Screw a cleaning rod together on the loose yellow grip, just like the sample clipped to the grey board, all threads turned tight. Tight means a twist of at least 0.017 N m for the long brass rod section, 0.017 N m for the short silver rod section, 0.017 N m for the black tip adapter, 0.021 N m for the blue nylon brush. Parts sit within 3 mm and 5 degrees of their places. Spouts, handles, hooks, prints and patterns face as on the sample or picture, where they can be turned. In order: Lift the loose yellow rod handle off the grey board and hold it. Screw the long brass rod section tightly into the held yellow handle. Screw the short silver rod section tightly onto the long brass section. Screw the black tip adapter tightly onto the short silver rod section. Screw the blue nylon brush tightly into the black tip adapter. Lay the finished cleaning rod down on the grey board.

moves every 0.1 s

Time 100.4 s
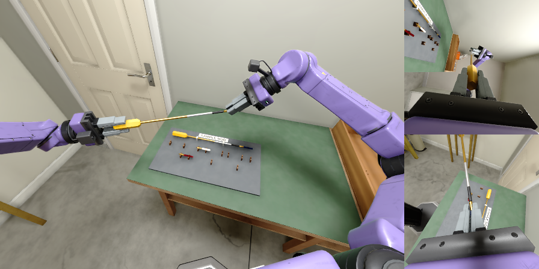C547 R522585357428569501479476595007e615573296 L443584340598500522501400495022e400531264 E488547

R499500500486500498500 L501499500568500514500
R499499500485500497500 L501500500574500515500e506498503
R499499500485500497500 L501500500575500516500
R499499499485500497500 L501500499575500516500e507497503
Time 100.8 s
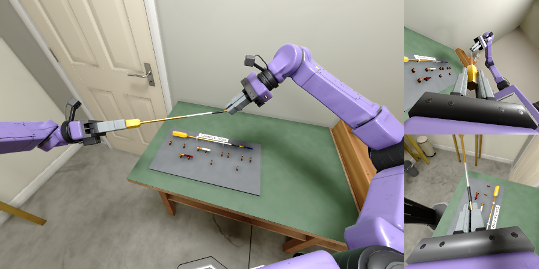C547 R522585357431571489479494598007e611571300 L443584340598500522517439422022e401531265 E488547

R499499500485500497500 L501499500575500516500
R500498500485500497500e485500513 L501500500575500516500e507497503
R499499500485500498500 L501500500575500516500
R499499500485500498500 L501500500575499516500e509496503
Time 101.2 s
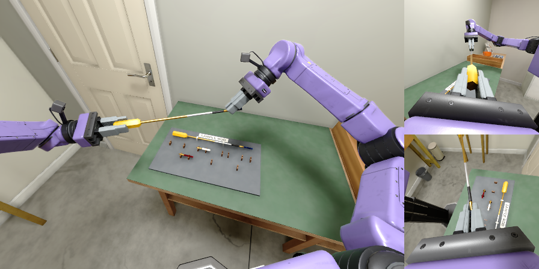C547 R522585358433571477479512597007e606571304 L443584340598499521521524405022e403530266 E488547

R499499499485500498500 L501500500575499516500
R500499499485500497500 L501499500575499516500e511495504
R500499499485500497500 L501500500575499516500
R499499499485500497500 L501500500575499516500e512495504
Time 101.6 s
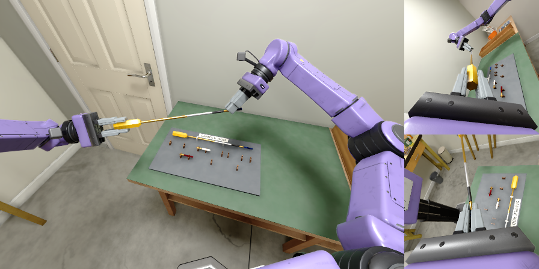C547 R522585358436568465480529594007e601570308 L443585340598499521509591460022e406530267 E488547

R499499499485500498500 L501500501575498516500
R499499499485500498500 L500499501575498516500e512496504
R499500499485500498500 L501499501575499516500
R500500499485499497500 L501499501575499516500e513497505
